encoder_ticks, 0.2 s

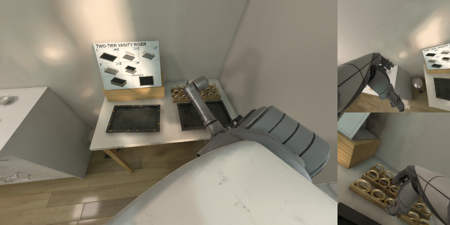R joints 5 24 15 96 6 -65 23, 566 -591 975, 11 -7 -99, 84 -52 14, 68, tips 12 9 134, 25 93 136, 6 93 135, -11 93 131. L joints 126 50 -71 72 93 -98 51, 667 132 1705, 0 0 -100, -100 0 0, 104, tips 9 10 133, 25 -112 135, 7 -113 135, -11 -113 131. Torso joints 931. Base. Head -38 52. Camera 115 -47 1622, 48 -37 -79, -61 -79 0
2111,2323,2223,3143,2116,1307,2308,68,12,9,134,25,93,136,6,93,135,-11,93,131,3483,2614,1240,2864,3109,935,2624,104,9,10,133,25,-112,135,7,-113,135,-11,-113,131,931,0,0,2048,1620,2644

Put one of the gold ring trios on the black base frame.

2108,2319,2222,3136,2111,1318,2309,49,14,19,134,25,82,136,6,82,135,-11,83,131,3483,2614,1240,2864,3109,935,2624,104,9,10,133,25,-112,135,6,-113,135,-11,-113,131,931,0,0,2048,1620,2644
